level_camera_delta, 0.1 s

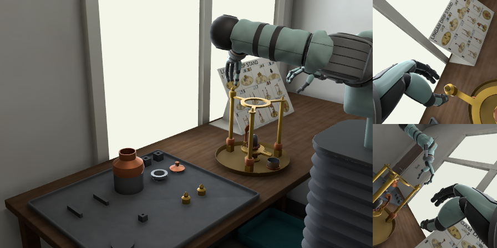R 424 457 1605, -67 71 -21, -71 -70 -7, 44, tips 12 11 105, 20 68 106, 6 67 105. L 170 408 1500, 0 100 1, 32 1 -95, 35, tips 13 -15 104, 20 -63 105, 6 -63 105. Base. Camera 698, 0 36 93, 100 0 0

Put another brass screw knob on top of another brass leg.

R500500500500500500500t500500500i500500500 L485492469499496499507t499504500i500497500m500497500 B500500500
